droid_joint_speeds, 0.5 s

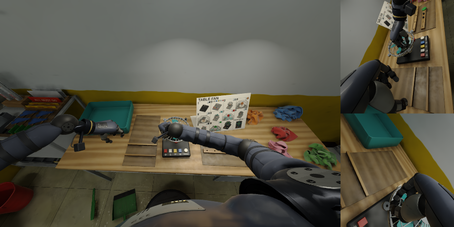R joints 31 29 -64 106 14 -68 49, 479 -49 176, -1 0 -100, 95 32 0, 2, tips 15 34 124, 16 59 126, 6 44 65, -10 42 58, -22 41 53. L joints 62 65 -81 113 90 -46 -29, 450 201 290, 0 0 -100, -36 93 0, 26, tips 15 -19 125, 15 -75 125, 6 -43 74, -10 -40 66, -22 -39 59. Torso joints 916. Camera 125 -14 823, 62 -13 -77, -21 -98 0

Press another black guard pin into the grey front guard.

[-0.01, -0.01, 0.00, -0.02, -0.01, 0.02, 0.00, 1.00, 0.000, -0.017, 0.008, -0.002, 0.020, 0.008, 0.000, 0.003, -0.001, -0.001, 0.001, 0.001, 0.001, 0.000, 0.000, 0.00, 0.00, 0.00, 0.00, 0.01, 0.00, -0.01, 0.73, 0.000, 0.000, 0.000, 0.000, 0.000, 0.000, 0.000, 0.000, 0.000, 0.000, 0.000, 0.000, 0.000, 0.000, 0.000, 0.000]
